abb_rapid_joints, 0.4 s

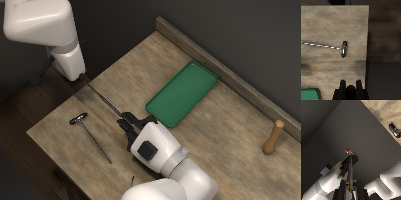R joints 50 1 -45 144 95 89 -9, 418 -56 1008, 0 100 2, -72 2 -70, 15. L joints 66 -22 -32 124 -12 75 -141, 397 144 1032, 0 0 -100, 0 100 0, 15. Camera 27 -536 2136, 36 37 -85, 71 -70 0
T_ROB_R: MoveAbsJ [49.9,0.5,-45.3,144.5,94.8,88.7,-9.0], vmax, fine, tool0;
T_ROB_R: g_MoveTo 14.7;
T_ROB_L: MoveAbsJ [66.2,-21.7,-31.6,124.3,-11.7,74.8,-140.5], vmax, fine, tool0;
T_ROB_L: g_MoveTo 14.6;

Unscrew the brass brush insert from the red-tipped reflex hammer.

T_ROB_R: MoveAbsJ [50.2,0.4,-44.9,144.5,95.4,88.2,-9.1], vmax, fine, tool0;
T_ROB_L: MoveAbsJ [66.2,-21.8,-31.7,124.3,-11.7,74.8,-140.6], vmax, fine, tool0;
T_ROB_L: g_MoveTo 0.0;
